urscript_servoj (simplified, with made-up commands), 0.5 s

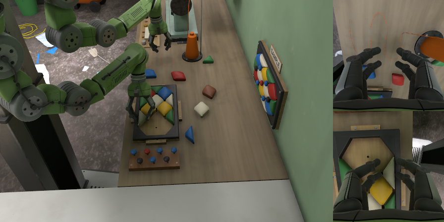R joints -59 5 39 53 102 152 -18, 331 112 829, 5 -37 -93, -99 -16 1, 34, tips 18 -25 146, 18 25 147, -18 25 147, -18 -25 147. L joints 57 -12 69 44 141 118 -78, 330 584 869, 6 8 -100, 95 32 8, 34, tips 18 25 146, 18 -25 147, -18 -25 147, -18 25 146. Torso joints 734. Base. Camera 643 -774 1704, -17 72 -68, 98 17 -6
right: servoj([-1.0366, 0.0883, 0.6862, 0.9311, 1.7725, 2.6556, -0.3115])
right: rq_move(186)
right: set_thumb([0.018, -0.025, 0.146])
right: set_index([0.018, 0.025, 0.147])
right: set_middle([-0.018, 0.025, 0.147])
right: set_ring([-0.018, -0.025, 0.147])
left: servoj([0.9978, -0.2064, 1.2130, 0.7609, 2.4554, 2.0522, -1.3623])
left: rq_move(186)
left: set_thumb([0.018, 0.025, 0.146])
left: set_index([0.018, -0.025, 0.147])
left: set_middle([-0.018, -0.025, 0.147])
left: set_ring([-0.018, 0.025, 0.146])
set_torso([0.734])
set_base([0.000, 0.000, 0.0000])

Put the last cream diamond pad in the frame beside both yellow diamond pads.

right: servoj([-0.9639, -0.2380, 1.0216, 1.0348, 1.6636, 2.7804, -0.5115])
right: set_middle([-0.018, 0.024, 0.146])
left: servoj([0.8313, -0.3079, 1.2563, 0.8333, 2.4194, 2.1121, -1.2645])
left: rq_move(105)
left: set_thumb([0.018, 0.045, 0.147])
left: set_index([0.018, -0.045, 0.147])
left: set_middle([-0.018, -0.045, 0.147])
left: set_ring([-0.018, 0.045, 0.147])
